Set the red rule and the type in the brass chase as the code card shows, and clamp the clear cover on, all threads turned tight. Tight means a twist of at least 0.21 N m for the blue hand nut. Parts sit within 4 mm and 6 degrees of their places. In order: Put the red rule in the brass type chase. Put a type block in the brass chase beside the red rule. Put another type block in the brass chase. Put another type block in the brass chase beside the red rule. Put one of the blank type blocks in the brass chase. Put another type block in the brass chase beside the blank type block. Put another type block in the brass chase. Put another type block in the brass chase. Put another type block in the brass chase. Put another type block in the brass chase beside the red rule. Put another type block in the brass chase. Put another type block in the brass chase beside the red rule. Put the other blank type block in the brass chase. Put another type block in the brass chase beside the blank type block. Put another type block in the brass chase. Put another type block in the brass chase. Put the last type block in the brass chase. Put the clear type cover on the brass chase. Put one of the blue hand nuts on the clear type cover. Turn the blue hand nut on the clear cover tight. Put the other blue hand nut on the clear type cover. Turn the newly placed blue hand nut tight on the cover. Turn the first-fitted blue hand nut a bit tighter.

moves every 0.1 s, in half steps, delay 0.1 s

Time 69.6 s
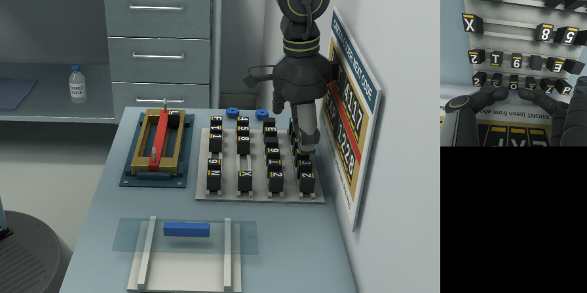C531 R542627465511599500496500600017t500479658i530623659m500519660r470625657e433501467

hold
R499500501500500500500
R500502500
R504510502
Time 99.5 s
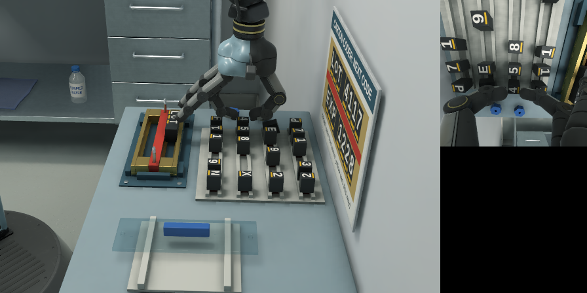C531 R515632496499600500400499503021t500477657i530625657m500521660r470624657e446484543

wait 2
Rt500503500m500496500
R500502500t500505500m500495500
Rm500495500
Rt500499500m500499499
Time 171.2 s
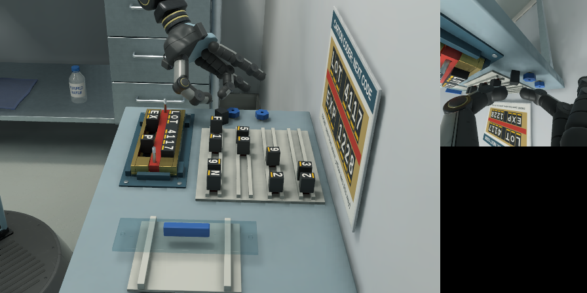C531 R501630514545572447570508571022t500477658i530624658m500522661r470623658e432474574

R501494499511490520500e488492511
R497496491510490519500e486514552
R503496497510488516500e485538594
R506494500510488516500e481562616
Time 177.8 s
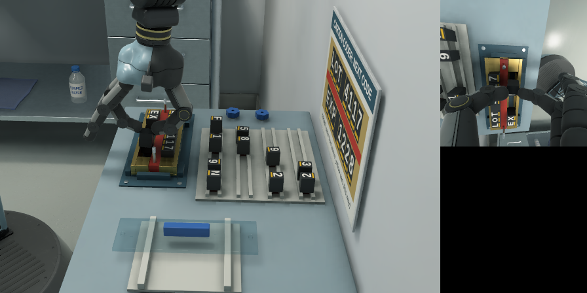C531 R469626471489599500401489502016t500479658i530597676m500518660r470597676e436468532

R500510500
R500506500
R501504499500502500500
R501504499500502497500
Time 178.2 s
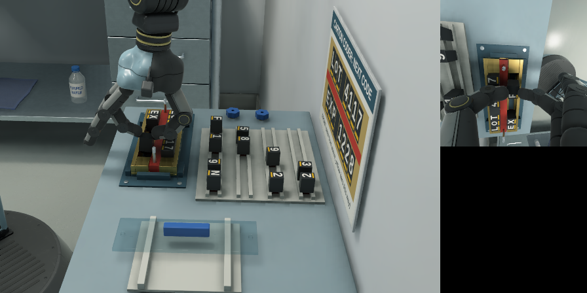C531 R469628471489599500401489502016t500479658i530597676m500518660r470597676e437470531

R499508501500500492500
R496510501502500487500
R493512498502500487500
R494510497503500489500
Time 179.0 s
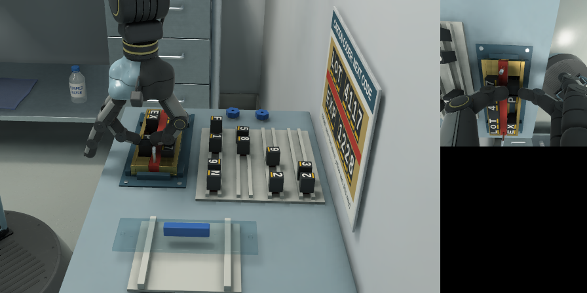C531 R469632470499600502400499503016t500479658i530597676m500518660r470597676e435466522

R500500511
R500500511
R500500511
R500500511
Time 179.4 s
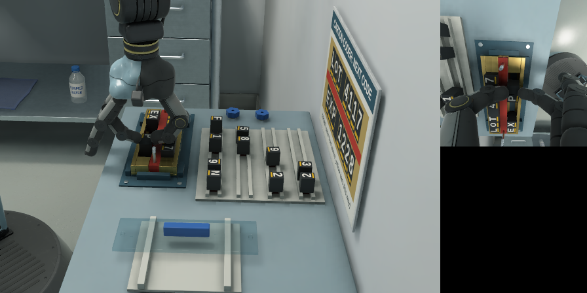C531 R469632473499600503400499503016t500479658i530597676m500518660r470597676e434466523

R500500511
R500500511
R500500511
R500500511
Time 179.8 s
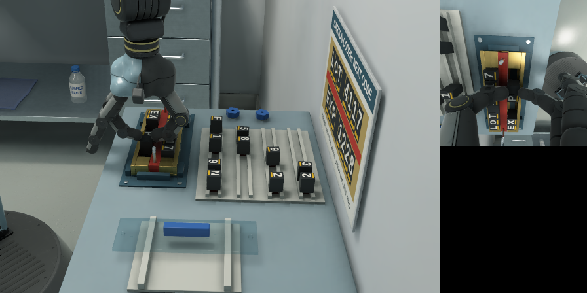C531 R469632475499600503400499503016t500479658i530597676m500518660r470597676e434466524

R500500511
R500500511
R500500511
R500500511
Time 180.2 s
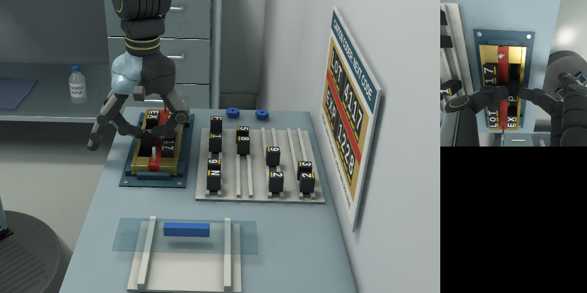C531 R469632477499600503400499503016t500479658i530597676m500518660r470597676e434465526

R500500511
R500500511
R501500513
R501500513
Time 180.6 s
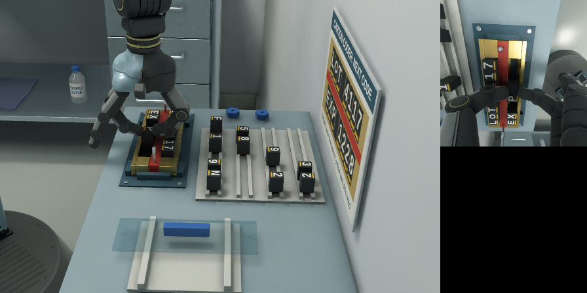C531 R469632480499600503400499503016t500479658i530597676m500518660r470597676e434465527

R500500511
R500500511
R500500511
R500500511
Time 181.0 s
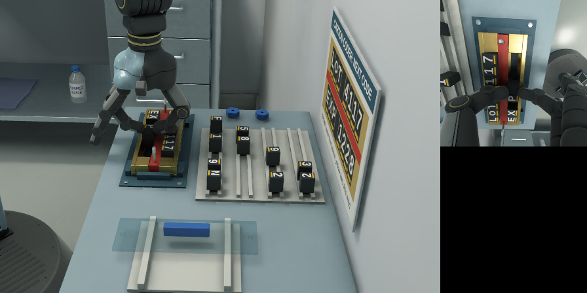C531 R469632482499600503400499503016t500479658i530597676m500518660r470597676e434465529

R500500511
R500500511
R500500511
R500500511
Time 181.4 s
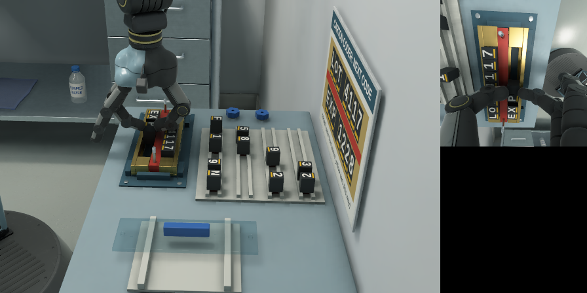C531 R469632485499600503400499503016t500479658i530597676m500518660r470597676e434464530

R500500511
R500502511
hold
hold
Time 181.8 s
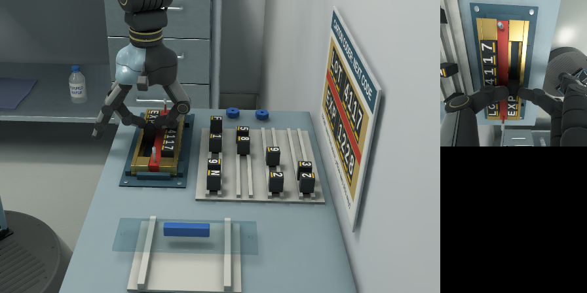C531 R469632487499600503400499503016t500479658i530597676m500518660r470597676e433464532

hold
R500500500t500503498m500495498r500499500
R500498500t500501500m500499500r500499500
R500496500t500499500m500501500r500501500
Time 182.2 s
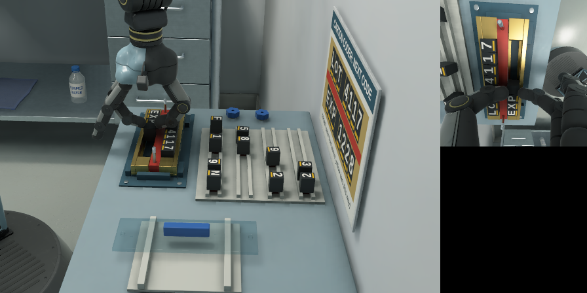C531 R469632487499600503400499503016t500479658i530597676m500518660r470597676e433464532

R500490500r500501500
R501470499t500498500m500502500
R510450496t500498500i500510494m500503500r500510494
R544448485499500499500i500516490r500515491
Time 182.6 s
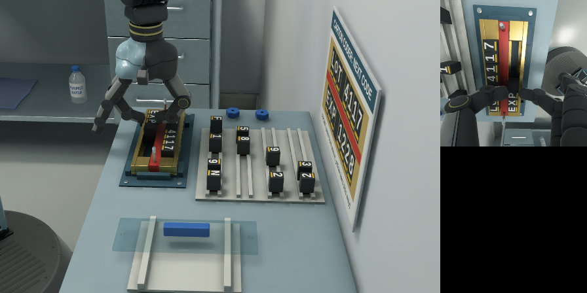C531 R469628487499600503400499503019t500478658i530597676m500519661r470598676e432462533

R584460472497500500500i500520487r500516490
R610480461496502501500i500516489r500516489
R614494460496502501500i500512491r500513490
R600508465494502500500i500508494r500510492
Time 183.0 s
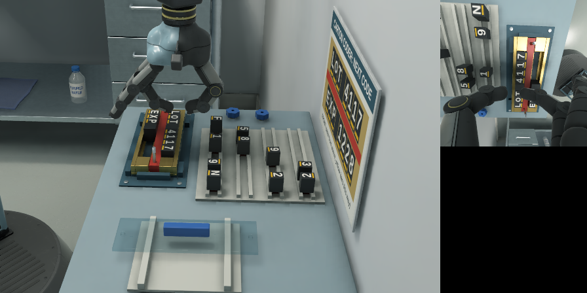C531 R487621481498600501400498504021t500477658i530618663m500521661r470617664e434465537

R581516472i500505496
R548526484
R519530490i500501499r500501499
R502522496
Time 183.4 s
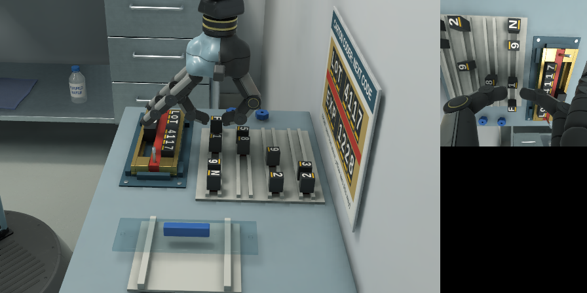C531 R502625476498600499400498504022t500477658i530624657m500521661r470624657e442477537

R500508500
Ri500502498
Rr500502498
R499502501
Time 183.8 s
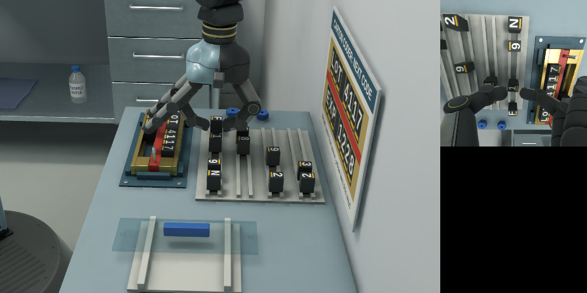C531 R502627476499600499400499504022t500477658i530623659m500521661r470623659e443479536

R501512507499502499500
R501520513499506499500
R501524513r500503497
R498522504
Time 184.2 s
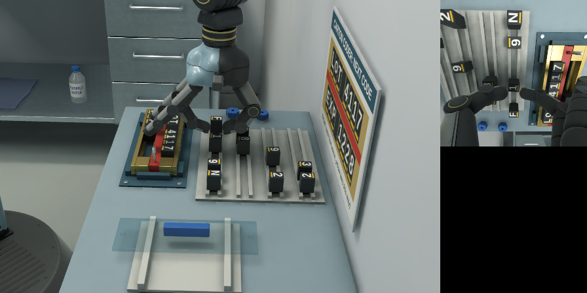C531 R502629478499600498400499507022t500477658i530623659m500521661r470623659e444480537

R499516499
R499510499
hold
Rr500502498
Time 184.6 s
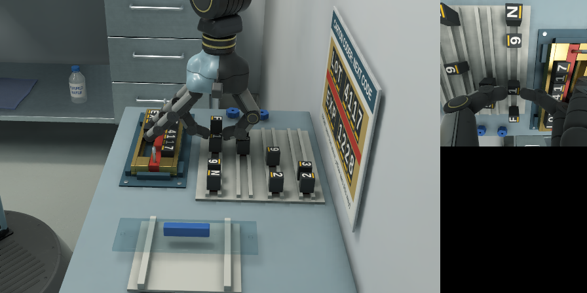C531 R502632478499600498400499507022t500477658i530623659m500521661r470623659e445482537

hold
Rr500503497
Rt500502500i500502498m500498500
R500502500t500505500m500494500r500502498
hold
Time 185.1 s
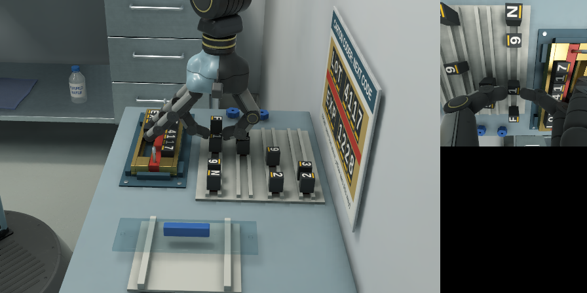C531 R502632478499600498400499507020t500477658i530622659m500521661r470623659e445482537

R500504500t500504500m500494500
Rt500500499m500497498
Rt500502498i500500499m500494496r500499500
R500500500i500498502r500497503
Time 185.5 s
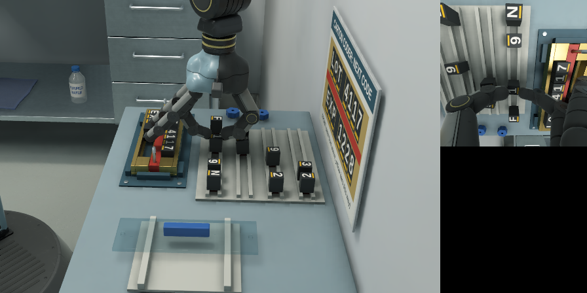C531 R502632478499600498400499507017t500479658i530622660m500519661r470623659e445482537

R500478500i500496503r500495504
R496452501500500500500t500503498i500497502r500495504
R470428504500498503500t500504498i500497503m500494498r500495504
R436422506500498506500t500505497i500498502m500493497r500492506e453426512
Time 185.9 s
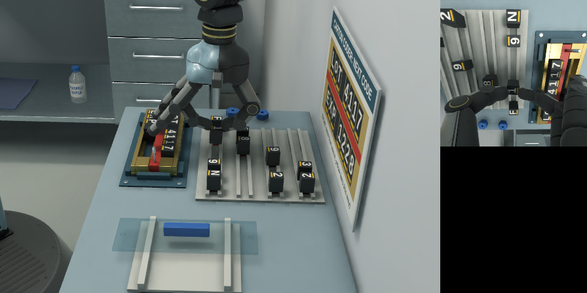C531 R501626478499600499400499507016t500478658i530613666m500518660r470617664e443479538

R404448509501496507500i500498501m500492497r500492506e452428507
R382480513501494510500i500496503
R385506513503494511500i500495504r500496503
R405516511501496510500i500494504
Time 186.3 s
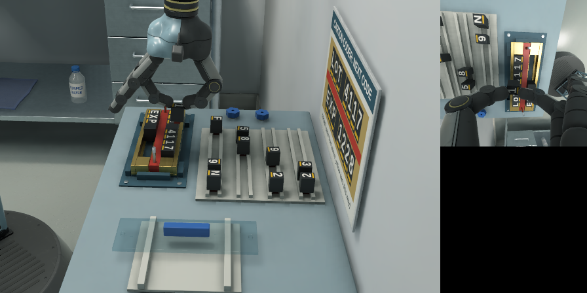C531 R480617480494600499400494503016t500478658i530611668m500518660r470609669e434465540

R440528504501498507500i500498501
R474532502i500499501
R494524500i500498501
hold
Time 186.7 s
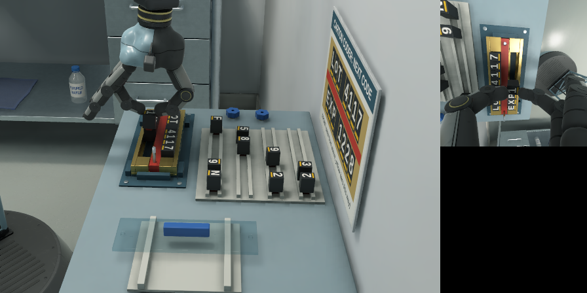C531 R470623482490600500400490502016t500478658i530607671m500518660r470608670e432463539

hold
Ri500498501
R500502500
R499504501500500503500i500497501
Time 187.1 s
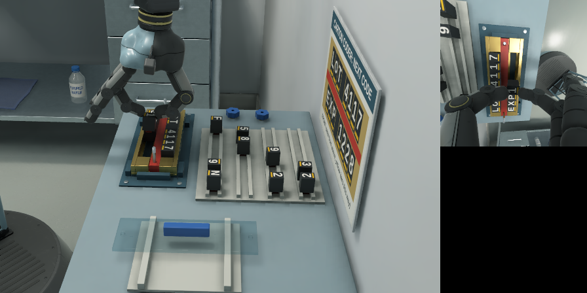C531 R470623482490599500401490502016t500478658i530604673m500518660r470608670e433464539

R499508501500500506500
R500512500500502506500i500497501
R499512501i500496502
R497512500i500495502
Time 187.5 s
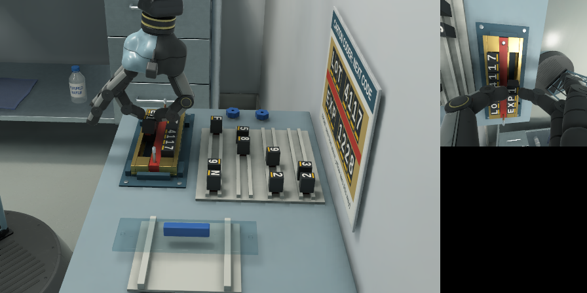C531 R469625482487599500401487502016t500478658i530600674m500518661r470608671e435466540

R500510500
R500512500i500496501
R500510500
R500508500
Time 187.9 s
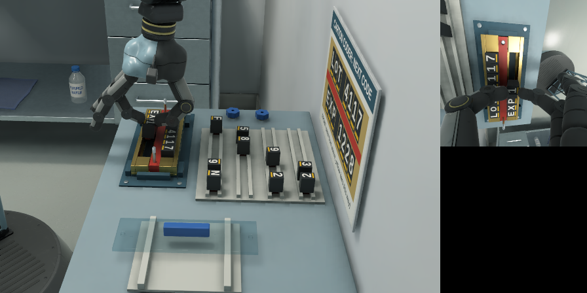C531 R469628482487599500401487502016t500478658i530595676m500518661r470608671e436468540

R501506499
R503504500
R500506500500500494500
R496508501500500489500
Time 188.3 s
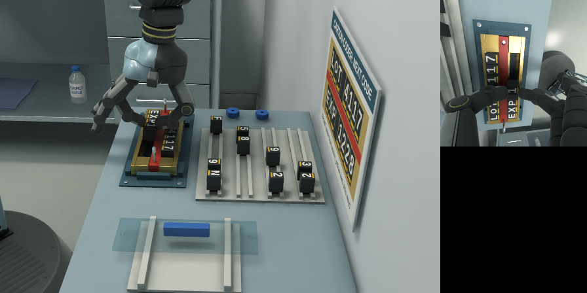C531 R470629482487599500401487502016t500478658i530594676m500518660r470608671e437469539

R493510498502500487500
R494510497505500487500
R497510500504500490500
R497508503504500496500
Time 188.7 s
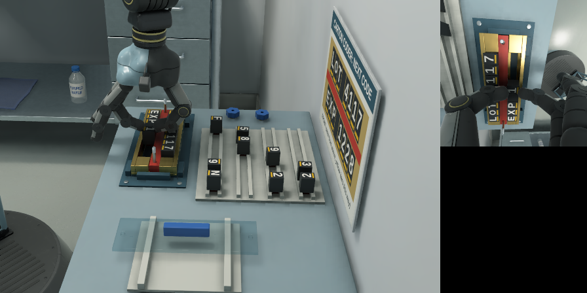C531 R469631482496600501400496502016t500478658i530594676m500518661r470608671e435466533

R498506507
hold
hold
hold
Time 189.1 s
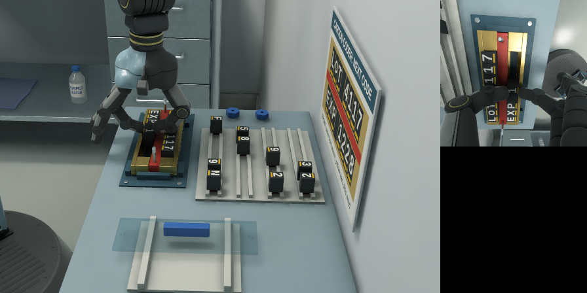C531 R469632482497600503400497502016t500479658i530594676m500518661r470608671e434466531

R500500500t500504499m500493497
R500498500t500501500m500498499
R500496500t500499500m500501500
R500490500
R500472500
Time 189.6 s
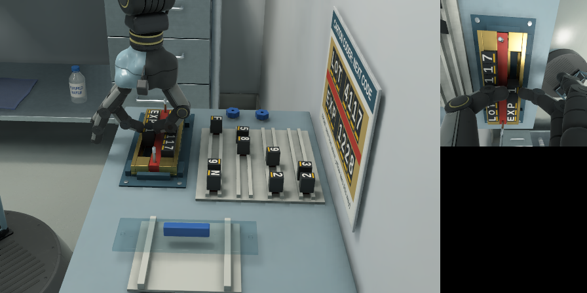C531 R469632482497600503400497502016t500479658i530594676m500518661r470608671e434465531

R507454496500504500500i500511495m500501500r500506496
R536450480500522497500t500501500i500520489m500501499r500511491
R570458463499542496500i500518490
R594476451499556496500i500516489m500500499r500506495
